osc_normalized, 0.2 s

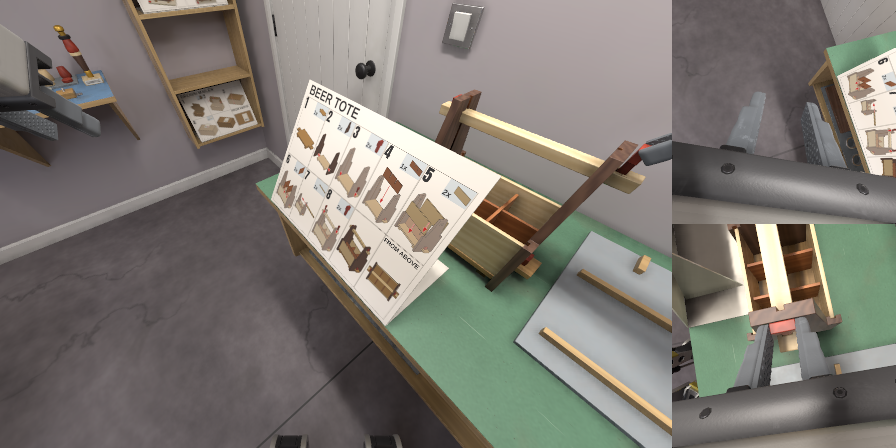R 379 -388 294, 45 35 -82, 62 -79 0, 23. L 391 312 317, 61 11 -78, 18 -98 0, 36. Base. Head 0 49. Camera 118 0 457, 66 0 -75, 0 -100 0

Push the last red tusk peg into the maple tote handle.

[0.001, 0.000, -0.077, 0.000, 0.000, 0.000, 0.77, 0.000, 0.000, 0.000, 0.000, 0.000, 0.000, 0.35, 0.000, 0.000, 0.000, 0.000, 0.000]
